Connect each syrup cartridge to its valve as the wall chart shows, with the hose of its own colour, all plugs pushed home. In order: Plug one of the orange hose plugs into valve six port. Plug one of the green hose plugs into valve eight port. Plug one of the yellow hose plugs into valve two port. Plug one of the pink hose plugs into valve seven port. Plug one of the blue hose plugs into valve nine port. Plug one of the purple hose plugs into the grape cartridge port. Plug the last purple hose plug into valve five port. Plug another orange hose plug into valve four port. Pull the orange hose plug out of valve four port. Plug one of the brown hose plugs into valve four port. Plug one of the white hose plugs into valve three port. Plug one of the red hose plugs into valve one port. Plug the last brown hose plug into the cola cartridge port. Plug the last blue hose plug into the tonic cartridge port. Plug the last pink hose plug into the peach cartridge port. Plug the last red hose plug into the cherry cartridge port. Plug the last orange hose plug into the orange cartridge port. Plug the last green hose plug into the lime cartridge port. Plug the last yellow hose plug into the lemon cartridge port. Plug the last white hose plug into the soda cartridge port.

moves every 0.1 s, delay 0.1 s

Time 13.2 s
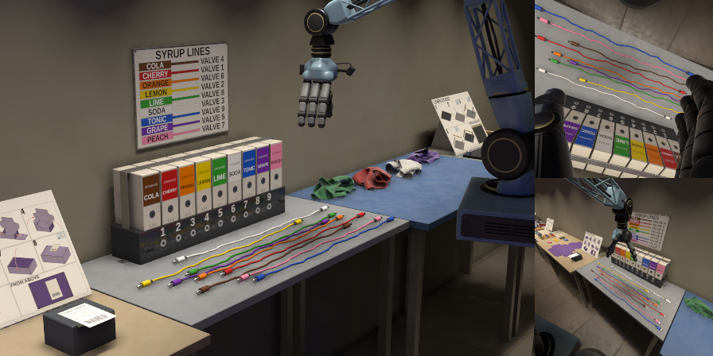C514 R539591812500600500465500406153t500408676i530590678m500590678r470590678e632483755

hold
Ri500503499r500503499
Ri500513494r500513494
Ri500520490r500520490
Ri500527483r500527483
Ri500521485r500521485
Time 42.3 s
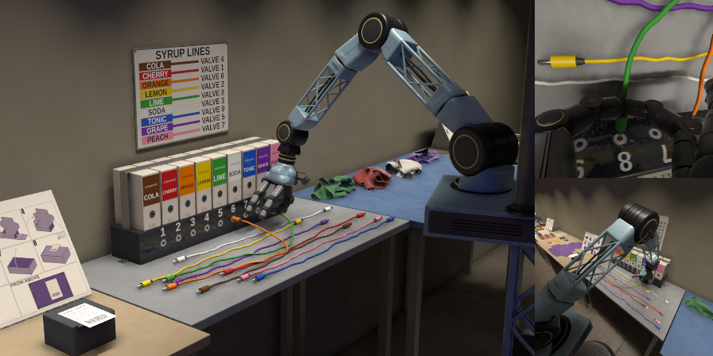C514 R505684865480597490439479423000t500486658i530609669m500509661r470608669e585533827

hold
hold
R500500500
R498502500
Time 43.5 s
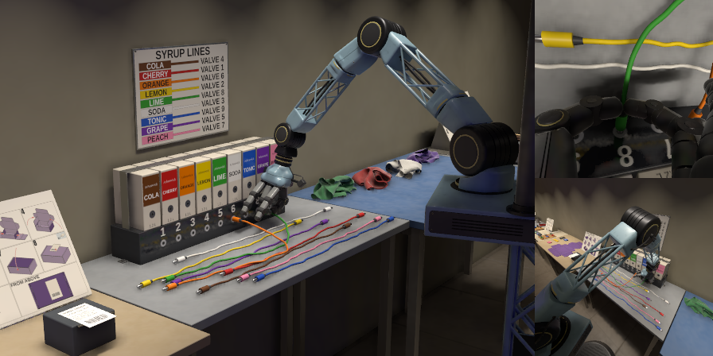C514 R501685867475597493443479421000t500486658i530609669m500509661r470609669e585536829

Ri500503498r500503498
Ri500503498r500503498
R496499503i500503497r500503497
R494499504i500504497r500504497
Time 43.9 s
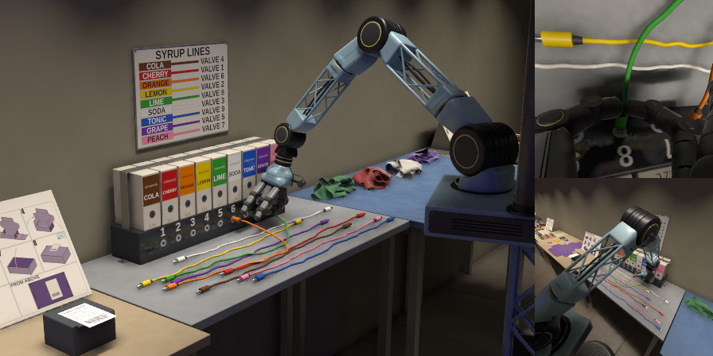C514 R501685867475597493443479421000t500486658i530612667m500509661r470612667e585535829

R493499505
R494499504i500503498r500503498
R493498505
R492498506
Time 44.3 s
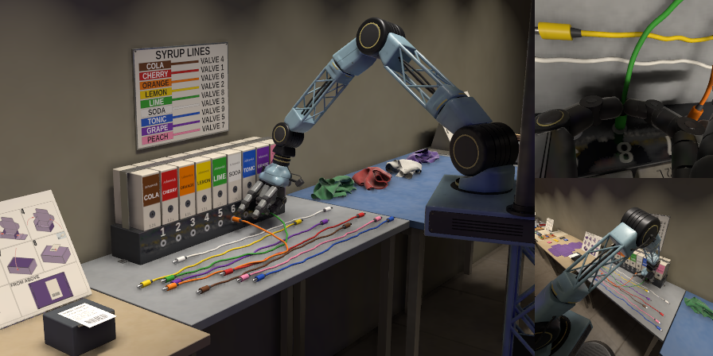C514 R499685868475597493443479421000t500486658i530616664m500510661r470616664e584536829

R493499506m500493496
R493498505t500506497i500499501m500492496r500499501
R491497506
R490497506t500507496i500498502m500490495r500498502
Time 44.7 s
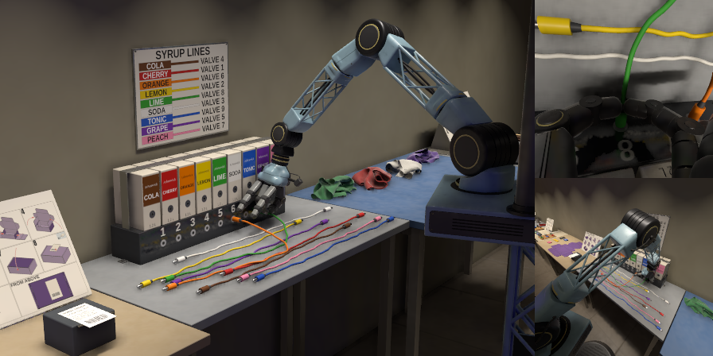C514 R498685869476597492442479421001t500485659i530616664m500509661r470616664e584537830

R492497506
R492498506i500498501m500489494r500500499
Rt500508495i500500499m500488493r500502498
Ri500499500m500487493r500502498
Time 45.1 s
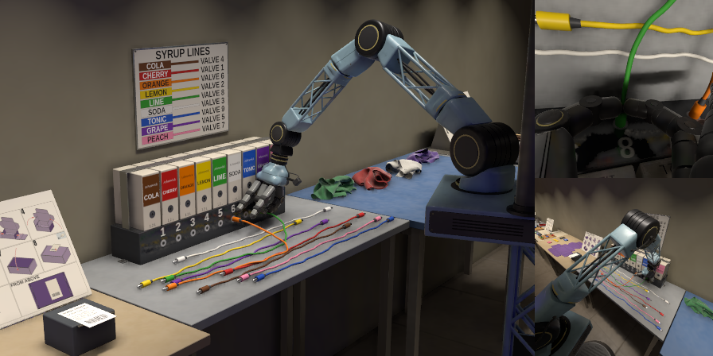C514 R498685870476597492442479421001t500486659i530614666m500509661r470614666e583538830

Rt500509495i500498502m500487492
hold
R499501500500500500500i500497502m500486492r500505496
R499499500t500506496i500501499m500491494
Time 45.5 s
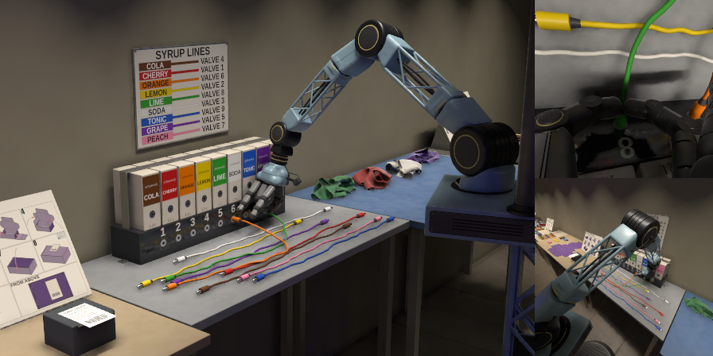C514 R498685870476597492442479421001t500486659i530613667m500510661r470612667e583538830

R499498500500499501500t500499498i500508493m500501498
R498497500501499501500t500494499i500513490m500508499r500511491
Rt500494500m500510500r500512490
Rt500494500i500506495r500509492
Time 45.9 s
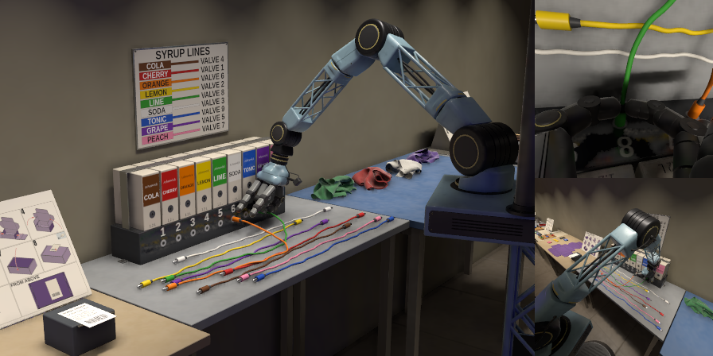C514 R497685870475597492443479421007t500483658i530622660m500513659r470618663e584537830

Rt500495500m500504501r500504496
R500497501m500501500r500502498
R505487497t500496500i500502498
R511477489t500500501
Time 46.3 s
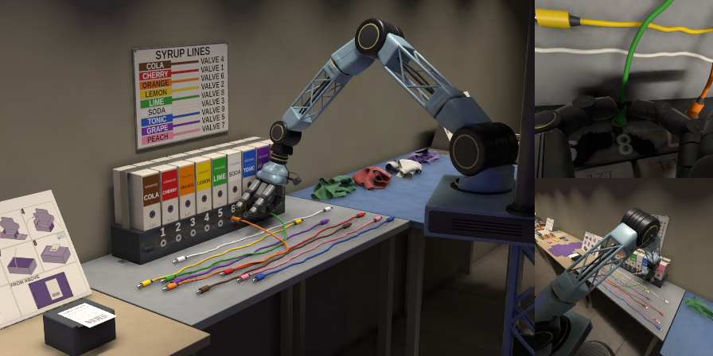C514 R497684870475597493443479421018t500478657i530623659m500519660r470621660e584537829

R515473474500497500500r500505496
R512478460500493500500t500502500
R495489451500489499500r500502498
R477497448501485499500
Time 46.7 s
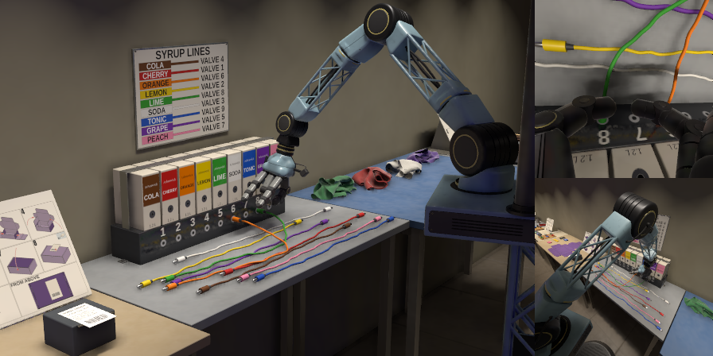C514 R502674857475597492448480417017t500478658i530623659m500519660r470625657e589526823

R466502447501483498500
R464503447501483498500
R464502448501483499500
R464502448501482500500
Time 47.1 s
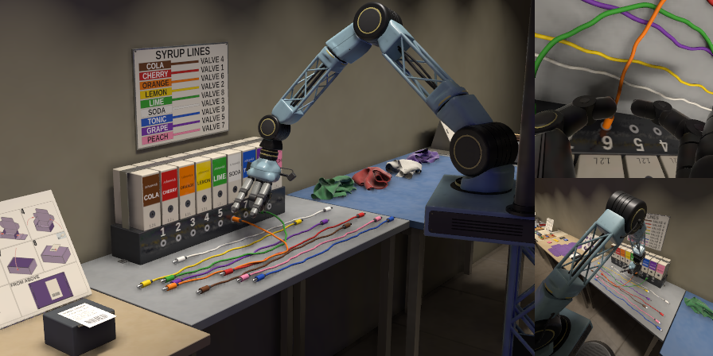C514 R488675835480597488469482406017t500479658i530623659m500519660r470625657e580525816

R465502448501483500500e472508481
R465502448501483500500e471509480
R464502448501483500500
R465502448501483500500
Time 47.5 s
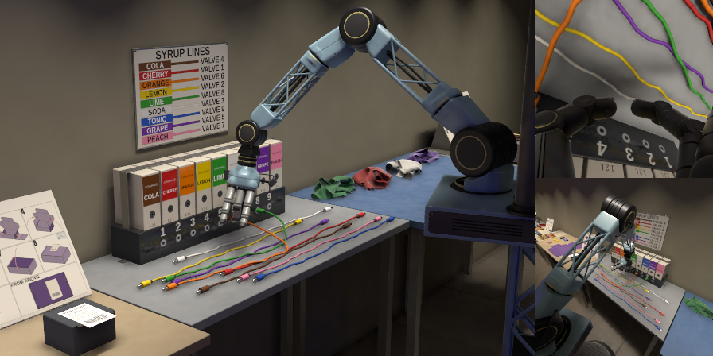C514 R473675813484598485495484401017t500479658i530623659m500519660r470625657e569528808

R465502448501483500500
R464502448502483500500
R464502448501483500500
R465502448501483501500
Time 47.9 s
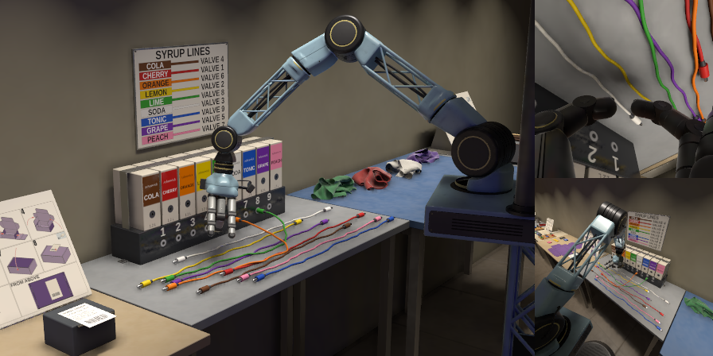C514 R458676790489598484520486403017t500479658i530623659m500519660r470625657e556534800

R465503449501483501500
R464502448501483501500
R464503448502483501500
R465502448502483501500
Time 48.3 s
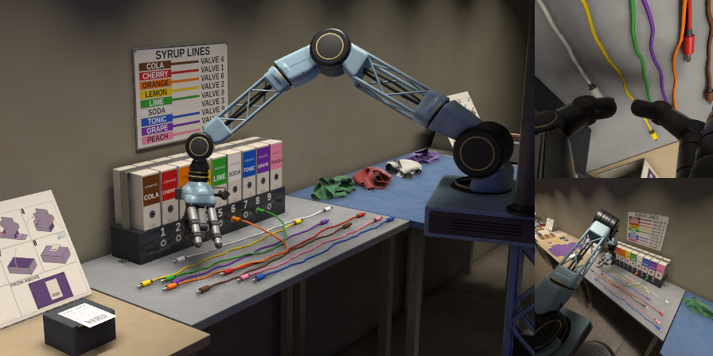C514 R443677769493598483544487411017t500479658i530623659m500519660r470625657e544543791

R465502447501483501500
R465502448501484501500
R464503449501484502500
R465502449501484502500
